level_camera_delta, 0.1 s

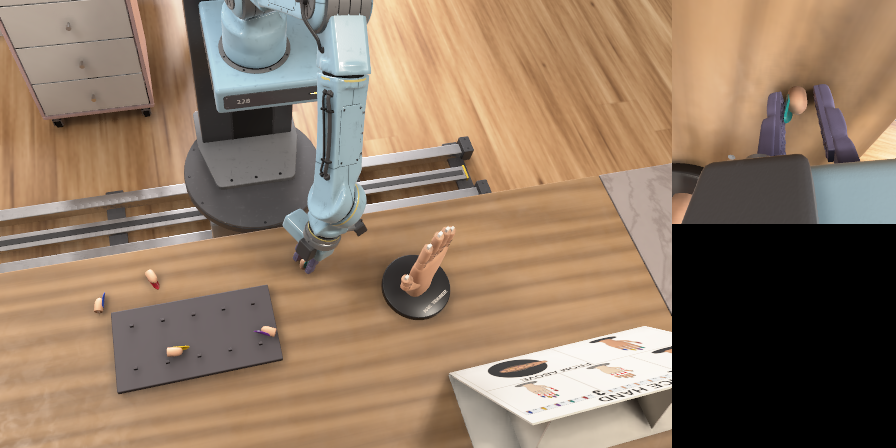R 56 1111 539, -19 96 -19, -68 1 73, 24. Base. Camera 1129, 9 87 49, 100 -10 0

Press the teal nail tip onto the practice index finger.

R500500500
